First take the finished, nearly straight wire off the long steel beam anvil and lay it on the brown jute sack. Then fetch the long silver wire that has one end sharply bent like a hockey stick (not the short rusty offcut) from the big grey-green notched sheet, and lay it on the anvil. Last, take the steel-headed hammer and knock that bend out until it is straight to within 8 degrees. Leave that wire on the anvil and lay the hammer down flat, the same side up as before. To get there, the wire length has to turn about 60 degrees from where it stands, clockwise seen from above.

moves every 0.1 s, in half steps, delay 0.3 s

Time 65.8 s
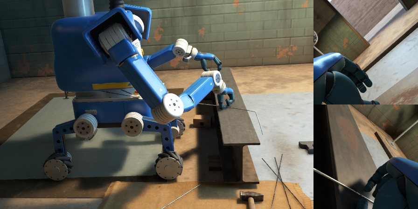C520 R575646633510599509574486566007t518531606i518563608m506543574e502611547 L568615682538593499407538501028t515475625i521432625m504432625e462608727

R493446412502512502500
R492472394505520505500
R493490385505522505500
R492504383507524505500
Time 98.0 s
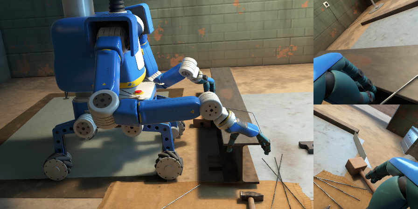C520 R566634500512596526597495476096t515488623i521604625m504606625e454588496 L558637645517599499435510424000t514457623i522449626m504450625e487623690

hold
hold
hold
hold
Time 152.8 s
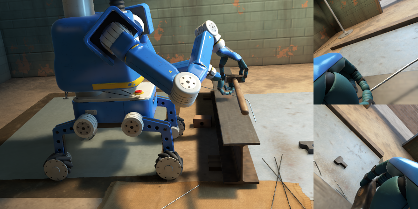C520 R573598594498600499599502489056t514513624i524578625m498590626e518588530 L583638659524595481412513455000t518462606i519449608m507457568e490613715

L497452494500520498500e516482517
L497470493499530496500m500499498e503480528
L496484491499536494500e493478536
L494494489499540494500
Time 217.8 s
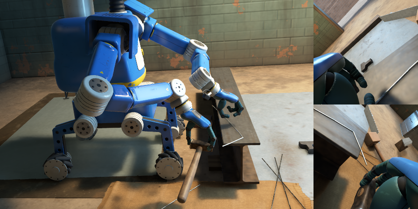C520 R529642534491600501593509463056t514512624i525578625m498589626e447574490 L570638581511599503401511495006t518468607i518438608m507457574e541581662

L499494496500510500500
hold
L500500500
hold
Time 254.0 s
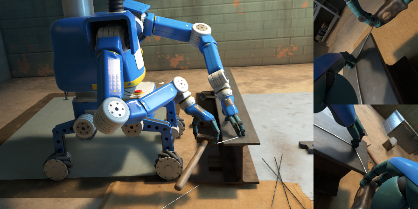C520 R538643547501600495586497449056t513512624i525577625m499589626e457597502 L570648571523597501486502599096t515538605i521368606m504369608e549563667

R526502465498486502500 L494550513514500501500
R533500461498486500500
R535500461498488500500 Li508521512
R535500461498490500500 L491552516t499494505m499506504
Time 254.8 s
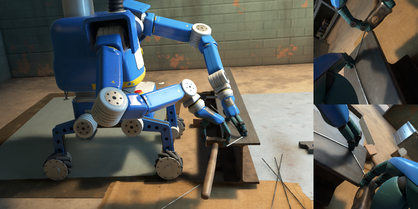C520 R546642538501600497593498464056t512509624i525574625m500586626e458587495 L571648570523597503483501598096t518538604i515368605m504369607e549564666

Lt494493506i516525514
L481556520t493493506i517526514
Li518527514
R513500481 Lt492493506i519528514m503509507
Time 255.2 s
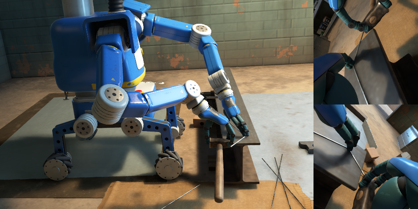C520 R548642536501600498595498469056t510507624i526573625m500585626e458584494 L572648570523597504480500598096t519538604i513367604m502368606e549564665

R525500471494498499500 Li520529514
R541500458494488499500 Lt491493506i521529514m503510507
R552500450494482499500 Li522530514
R548502464498478500500 Lt491493505i516524510m506508504
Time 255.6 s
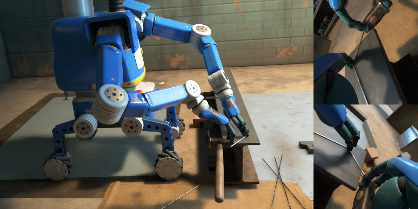C520 R549642536501600498595498469056t510507624i526572625m500585626e458584494 L572648570523597504479501598096t518538604i514368605m503368607e549565666

R536502475498486500500 Li513523510m512507503
R521500484498494498500 Lm515506503
R507502495 Lt492493505i510523510m514504502
Li509522510m515504501
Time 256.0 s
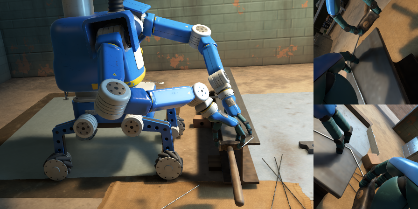C520 R557642529502600497598497482056t512509624i525574625m499586626e461579492 L573648570523597503478502597096t517537605i525371607m494373611e549565666

Lm515504501
Li508522511m515504501
Li507521511m516504501
Lm507503501
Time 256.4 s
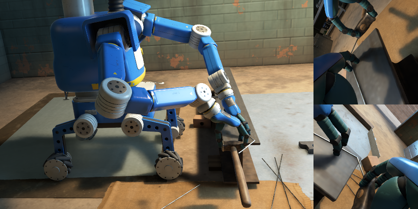C520 R558642528503600497599497484056t512510624i525575625m499587626e462578491 L572648570523597503478503598096t515537605i525371607m498372610e549565667

Lt498493505i507521511m506504502
Lm505504502
Lt500494505i507521511
Lt501494506m504503502
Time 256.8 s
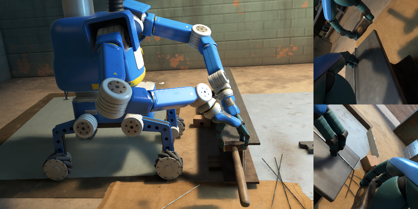C520 R558642528503600496599496483056t513512624i525577625m499589626e462578491 L572648570523597501481503598096t510536605i523371607m508370608e549565667

Lt502494506i507521511
Lm503503502
R499498494500500498500 L485548515t502494505i507521511m503503502
R497492482499500496500 L484534511t503494505m502503502
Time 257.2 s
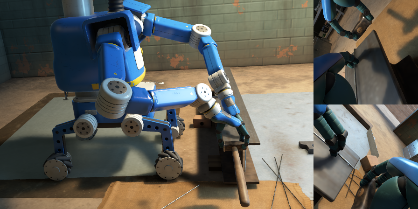C520 R558642528503600496599496483056t513512624i525577625m499589626e462578491 L572648570523597501482503598096t511537605i523371607m508370608e549565667

R496484466499500492500 L485514507t504494505m501503502
R493476454500498488500e468456482 L486494503513506502500i507520511
R491472455499498486500e466454484 L490484500509496502500t504496503m500501501
R491474463498498488500e469462488 L496480503505484503500t502502499m498498499
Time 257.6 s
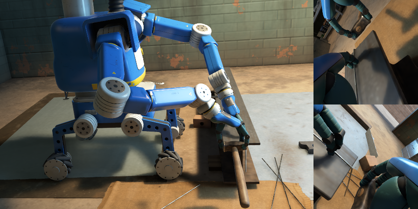C520 R558641526505600497598495483056t513512624i525577625m499589626e461577491 L571647570522597502483502599096t512536606i522371608m507371608e549564667

R494482477499500492500e483480495 L501480504500476502500t500505497i503507503m497497499
L503482506494468503500t499505497i501499499m497498499
L503484506491464504500t499503497i495486492m498499499
L506486509491462504500i493484491
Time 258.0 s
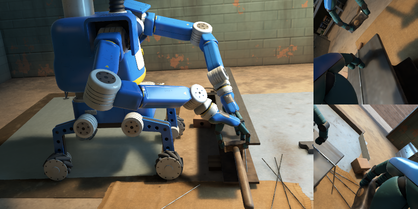C520 R557637518513599497598487485056t513512624i525577625m499589626e455569488 L570644570520598505477500597096t516532609i529388617m507372609e550561667

L505486507490462502500i493487492
L505486507488462502500i496493496e493522507
L503486507488462502500
L504486509488462502500
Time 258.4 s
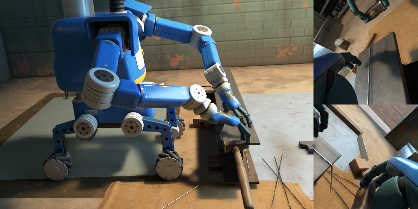C520 R557636517514599498598486484056t513512624i525577625m499589626e453568487 L571640571517599504454504589096t515536606i524375610m504370608e549565670

L503488507488464502500
L503490507488466502500
L503490506490472502500
L503492506494480501500
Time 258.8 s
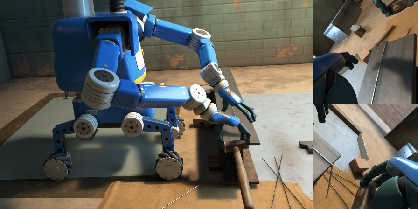C520 R557636517513599498598486484056t513512624i525577625m499589626e453568487 L572638573514599500433510574096t515536606i521370607m504370608e548570672

L501496504496488501500
hold
hold
hold
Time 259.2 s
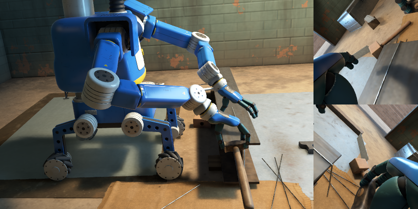C520 R557636517513599498598486484056t513512624i525577625m499589626e453568487 L573636573513599497421512560096t515536606i521370607m504370608e546574673

hold
R500496500
R498492500
R498490500
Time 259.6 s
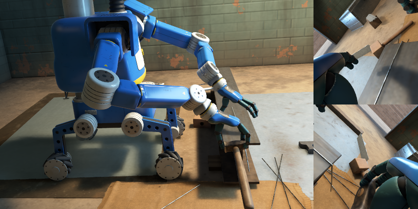C520 R557636517513599498598486484056t513512624i525577625m499589626e453568487 L573636573513599496420513559096t515536606i521370607m504370608e546574673

R498492500
hold
hold
Li500501500
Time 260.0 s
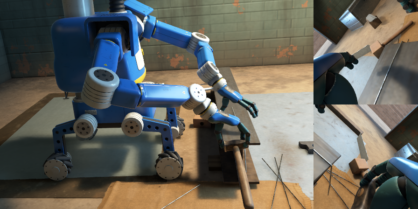C520 R557636517514599498598486484056t513512624i525577625m499589626e453567487 L573636573513599496421513559096t515536606i521370607m504370608e546574673

Lt500497503i498504504m500511504
Lt502491509i496512510m500543506
Lt500484513i495519514m501575486
Lt499480513i496520512m502569466
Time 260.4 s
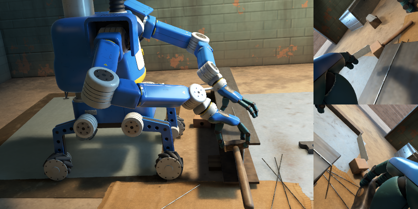C520 R557636517513599498598486484056t513512624i525577625m499589626e453567487 L573636573513599496421513559096t515536606i521371607m504370608e546574673

Lt502485509m501541462
hold
Lt500496502
Lm500501497
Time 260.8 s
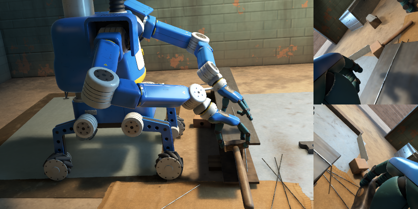C520 R557636517513599498598486484056t513512624i525577625m499589626e453567487 L573636573513599496421513559083t515518620i516391622m505449589e546574673

Lt498498500i500502501
L500500500500496500500t499487501i500518499
L502500500500490500500t500486501i500518498
L504498499498482498500t500487501i500514494
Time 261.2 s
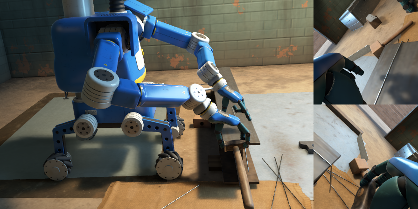C520 R557636517513599498598486484056t513512624i525577625m499589626e453567487 L573636573513599496421513559072t516512623i515394623m506456575e546574673

L506498499496474499500i501513484
L506498499496468499500i501511486e493512473
L507498497496466499500t500500497i501510490
L510496498496464499500t500495494i501509498
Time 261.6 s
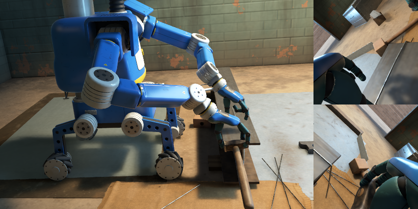C520 R557636517513599498598486484056t513512624i525577625m499589626e453567487 L573635573514599497416513553047t515497627i516414620m506456574e545575672

L507496497494464499500t500489486i501512500
L506502499496470499500t500489484i501511500
L506510499498478498500t500491488i500505500
L504514499500484500500t501492494i500503500
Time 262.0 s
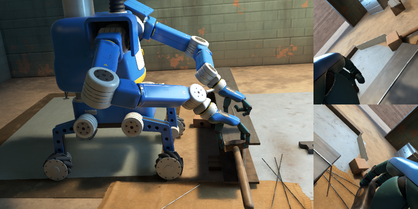C520 R557636517513599498598486484056t513512624i525577625m499589626e453567487 L575635573514599497406514531035t516493621i517429608m506456574e544578667

L504516499500488500500t501490498
L502516500500492500500t501489499
L502518502500494500500t501494500i500501499
L500518500500494500500t500500499i500504498m500500499
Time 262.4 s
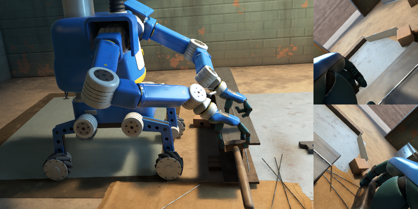C520 R557636517513599498598486484056t513512624i525577625m499589626e453567487 L576637572515599498403515517018t516480607i518437608m506457574e542580662

L502518500500494502500t501498500i500501500m500500501
L502514500t501497500m500500501
L502506502498498500500
Lt500500499i500501499
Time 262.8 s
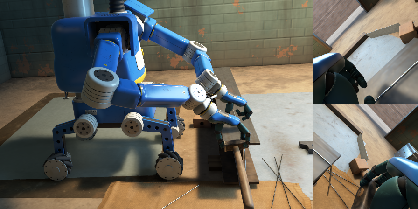C520 R557636517513599498598486484056t513512624i525577625m499589626e453567487 L577640572514599499402514513010t517473606i518439607m506457573e540582660

Lt500498500i500500499
L498500500
Li500499500
hold
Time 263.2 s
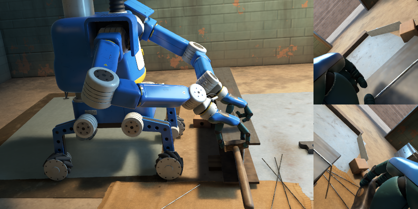C520 R557636517513599498598486484056t513512624i525577625m499589626e453567487 L577641572514599498402514511007t518470606i518438608m506457574e540583659

hold
hold
hold
hold
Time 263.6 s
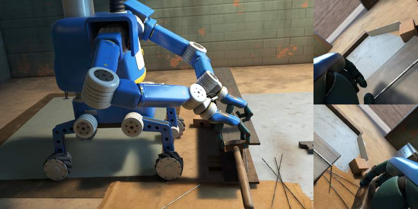C520 R557636517513599498598486484056t513512624i525577625m499589626e453567487 L577642572514599498402514511006t518468607i518438607m506457574e540583659

hold
hold
hold
hold
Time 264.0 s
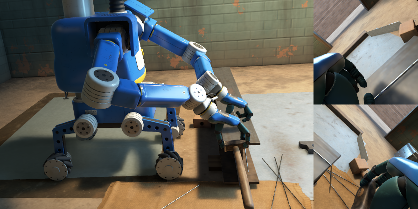C520 R557636517513599498598486484056t513512624i525577625m499589626e453567487 L577642572514599498402514511006t518468607i518437607m506457574e540583659

hold
hold
hold
L496508503
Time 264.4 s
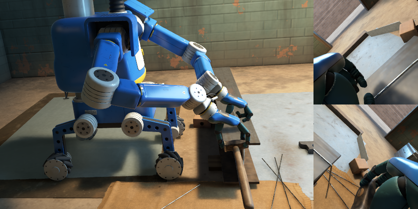C520 R557636517513599498598486484056t513512624i525577625m499589626e453567487 L577642572514599498402514511006t518468607i518437607m506457574e540583659

L494518501500498500500
L492524501e492506489
L492524500e492506491
L494516501e495504493
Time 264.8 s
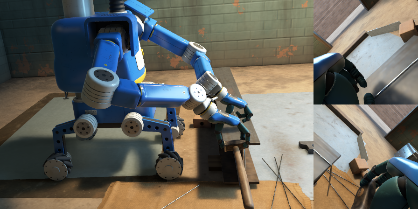C520 R557636517513599498598486484056t513512624i525577625m499589626e453567487 L577642572514599498402514511006t518468607i518437607m506457574e540584659

hold
hold
hold
hold
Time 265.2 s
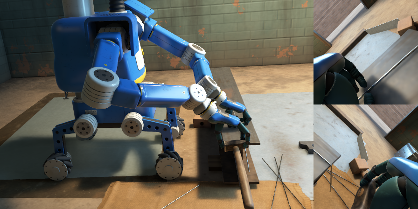C520 R557636517513599498598486484056t513512624i525577625m499589626e453567487 L576647572514599499401514510006t518468607i518437607m506457574e538585658

hold
L500502502
L500506502
L500508502
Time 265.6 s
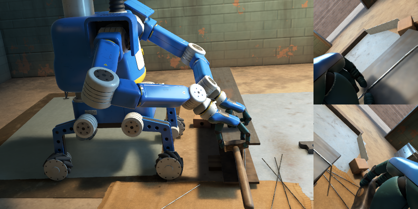C520 R557636517513599498598486484056t513512624i525577625m499589626e453567487 L576646572514599499401514510006t518468607i518437607m506457574e538585658

L500510502t500501500
hold
L500508502
hold
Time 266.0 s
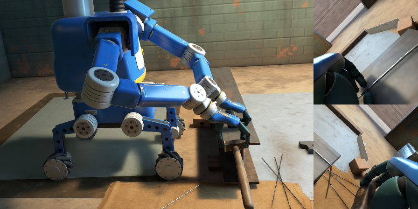C520 R557636517514599497598486484056t513512624i525577625m499589626e453567487 L576647572514599498402514510005t518467606i518437607m506457574e538585658

Lt500501502
hold
Lt500502502
hold
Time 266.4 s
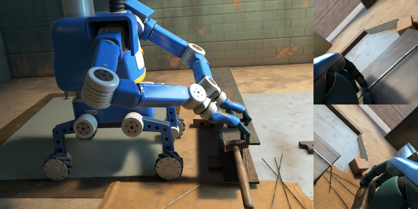C520 R557636517514599497598486484056t513512624i525577625m499589626e453567487 L576647572514599498401514510005t517468605i518437607m506457574e538585658

Lt500497502i500504501
Lt500496501
Li500505500
Li501506500
